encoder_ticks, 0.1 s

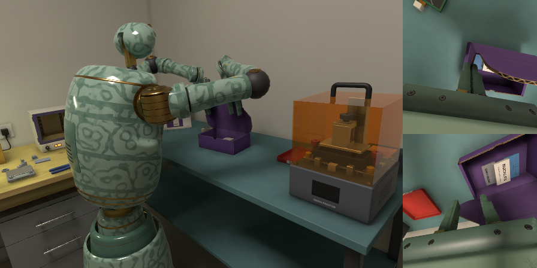R joints 111 26 -82 99 -135 119 29, 552 -89 195, 20 -1 -98, -6 100 -2, 40. L joints 130 28 -109 111 115 -92 120, 542 107 172, 34 7 -94, 19 -98 -1, 2. Torso joints 195. Base. Camera -210 -938 435, 53 80 -28, 82 -57 -7
3314,2344,1117,3180,513,3406,2376,40,3528,2361,811,3306,3359,1001,3417,2,195,0,0,2048

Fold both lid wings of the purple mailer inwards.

3353,2350,1087,3162,559,3373,2172,40,3528,2361,810,3307,3355,1002,3420,0,195,0,0,2048
